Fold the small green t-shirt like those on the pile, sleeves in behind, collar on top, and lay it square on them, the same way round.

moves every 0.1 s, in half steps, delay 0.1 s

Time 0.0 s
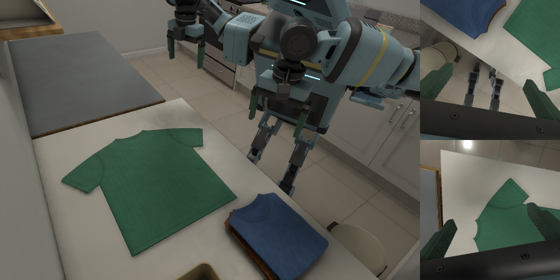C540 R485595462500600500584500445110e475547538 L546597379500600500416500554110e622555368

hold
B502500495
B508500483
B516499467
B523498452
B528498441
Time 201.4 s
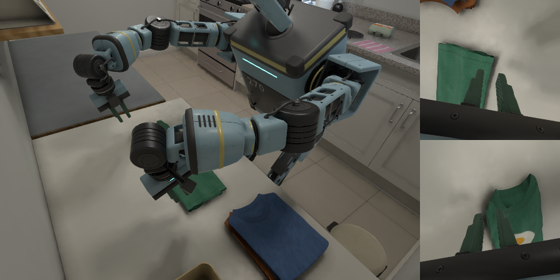C540 R433637435523596516579472555021e456579495 L490637354523596516421528446021e553580358

R501476502493500511500 L504476502493500511500
R503482501495500508500 L503482501493500509500
R503490501498500504500 L501492502
L500498500
hold
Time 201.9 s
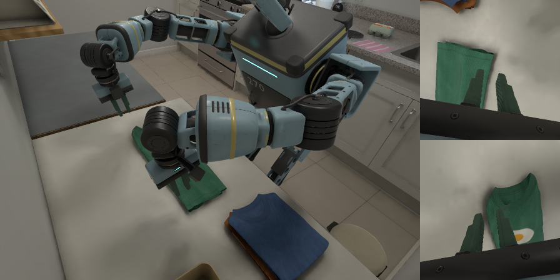C540 R434633436517598512580479556021e455575500 L490633354517598511419521445021e557575355

hold
R500500500500498500529 L500498507501506502529
R501500502497496499500 L501496513499514503500
R501500502497494499500 L500496516499518503500
R501500502498492501500e501490502 L499496517499518503500
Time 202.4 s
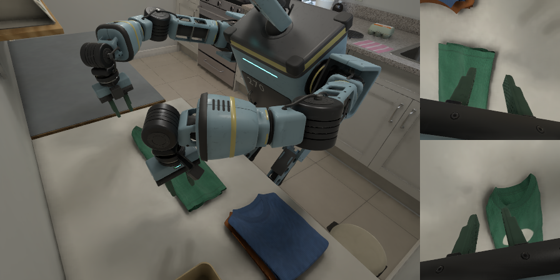C540 R434633436517598511579480558049e455575501 L490632356517598510415519452050e558575355

R503500501498492501500e500492500 L497496518499520503500
R503498501497492499500 L498496520499520503500
R502500503497492499500 L497498523499522503500
R501496502498492501500 L495494524499524505500
R501500502498490501500 L496496525499526505500
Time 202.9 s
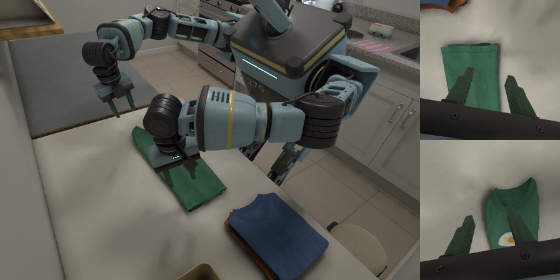C540 R435632436516598511574481564050e455574502 L489631362515599506406516470050e558574355

R501498502497490499500 L496496525499526503500
R501498502496490500500 L495496526499526503500
R502500503496490500500 L494496529499528505500e498488504
R502500503497490499500 L493496532499528505500
R503498501498490501500 L492496533499528505500
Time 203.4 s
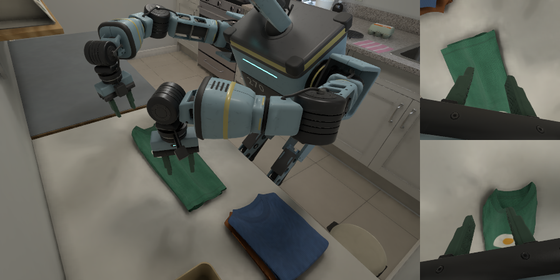C540 R435632437515599509567483572050e454573504 L488630370511599501401511496050e558572356

R503500501498488501500 L492498533498530504500
R501498502496488500500 L490496534499532505500
R502500503496488500500 L489498537500532504500
R502498503496488500500 L487498538500532504500
R502498503497488499500 L488498539499532505500
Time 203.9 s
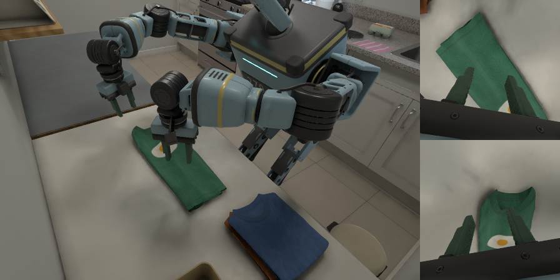C540 R436632437513599508559486579050e454573506 L486629379507600497403507522050e556571357

R502498503497488499500 L488498539499532505500
R504500502496488500500 L487498540499534505500
R503498501496488500500 L485498541499534505500
R501498502496488500500 L485498541499534505500
R502498503497488502500 L485500541499534505500
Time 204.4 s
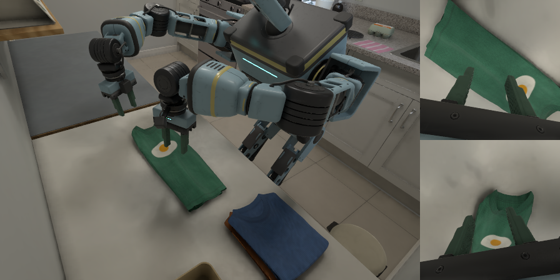C540 R436631438512599505549489587050e453573509 L482628391499600494416503555050e552571361

R502500503498488501500 L484500544499534505500e484494516
R501498502497488499500 L483500542499532505500
R502500503496488500500 L483500542499532505500
R504500502496488500500 L482502543499532505500
R504498502497488499500 L481500546499532505500
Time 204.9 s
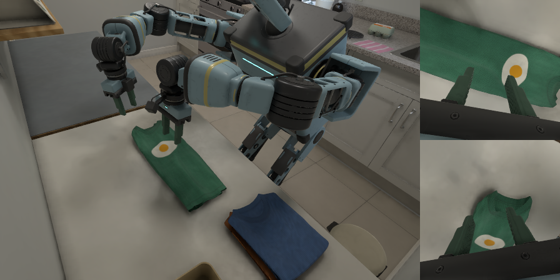C540 R437631439511599504538492592050e453574511 L477629403492600494438500578050e547571366

R501498502497488499500 L480500544499532505500
R501498502496488500500 L480502544499530505500
R504500502496488500500 L480502544499530505500
R504500502498490501500 L480502544499530505500
R501498502498490501500 L479502543499528505500
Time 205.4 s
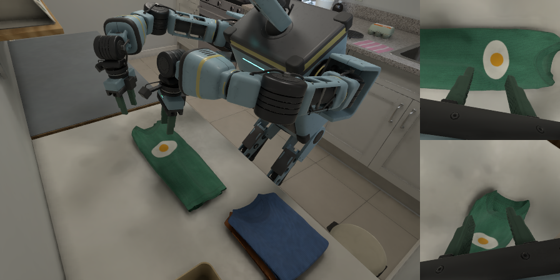C540 R438631439511599502529495596050e452574513 L472629415486599495461499592050e543571371

R501498502497490499500 L478500541499526503500
R502500503497490499500 L480500540499526503500
R502500503496490500500 L480502540499526505500
R503498501497492502500 L480502537499524505500
R503498501498492501500 L482502536499522503500
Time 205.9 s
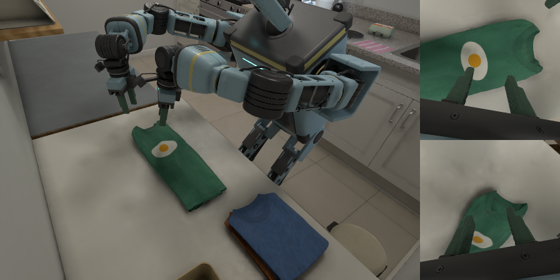C540 R438630440510599500519498598050e452574515 L466629427481598498487499599050e536573379

R503500501497492499500 L482502536499520503500e486500524
R501500502497492499500 L483502534500520504500e487500522
R501498502498492501500 L483502531498520504500e489502521
R500498500498494501500 L484502528499518503500e489502521
R501502502499496498500 L488504526499516503500e490506518
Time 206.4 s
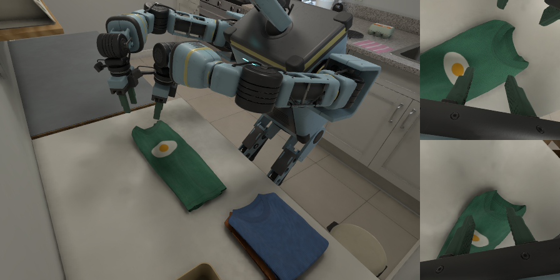C540 R439630440510599499512500599050e452574516 L462630436478598502506500600050e533574385

R501500502499498498500 L493502516e494502510
R500500500500498500500 L499500505
hold
hold
hold
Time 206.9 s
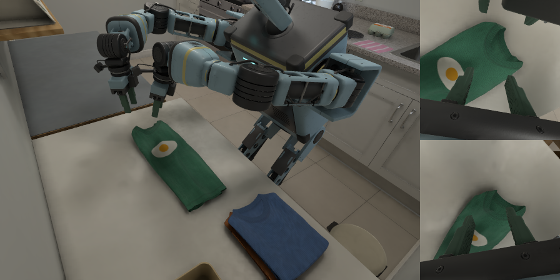C540 R439630440511599499510500599050e452574516 L461630438478597502510500599050e532574387

B499497506
B497492515
B496486526
B494481536
B493477546
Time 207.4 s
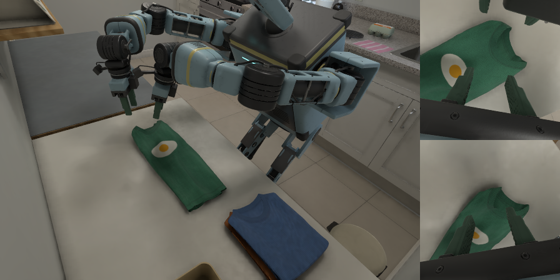C540 R440630436511599500504500600050e450574514 L462630435477597501504500600050e535574388

B492473553
B491469560
B491467565
B491465568
B490464569
